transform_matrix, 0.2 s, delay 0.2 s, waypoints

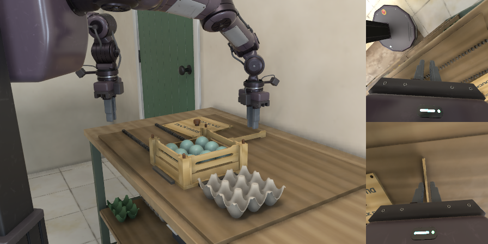R 564 -492 70, 0 0 -100, -78 -63 0, 16. L 396 -41 137, 0 0 -100, 100 -4 0, 13. Base. Camera -599 -469 416, 94 18 -28, 18 -98 -3
right matrix: 0.629 -0.777 -0.002 0.564 -0.777 -0.629 0.000 -0.492 -0.001 0.002 -1.000 0.070; gripper: 0.016
left matrix: 0.042 0.999 0.003 0.396 0.999 -0.042 0.004 -0.041 0.004 0.003 -1.000 0.137; gripper: 0.013
base: 0.000 0.000 0.000

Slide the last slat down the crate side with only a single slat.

right matrix: 0.627 -0.779 0.000 0.569 -0.779 -0.627 -0.005 -0.495 0.004 0.003 -1.000 0.067
left matrix: 0.043 0.999 0.003 0.395 0.999 -0.043 0.006 -0.042 0.006 0.003 -1.000 0.137
base: 0.000 0.000 -0.001
